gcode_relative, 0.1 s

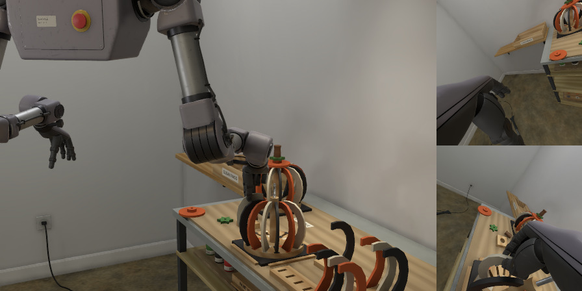R 398 -313 185, 9 5 -99, 95 30 11, 1, tips 15 38 124, 21 55 125, 5 53 126, -12 43 56, -28 40 51. L 372 324 259, 0 0 -100, -100 0 0, 96, tips 15 12 123, 26 -105 124, 5 -106 125, -16 -106 122, -40 -102 103. Base. Camera -1172 -693 697, 93 28 -21, 29 -96 0

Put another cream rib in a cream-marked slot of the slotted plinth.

T1 G91 G1 X0.0 Y0.1 Z-2.2 A0.0 B0.0 C0.0 S0.0
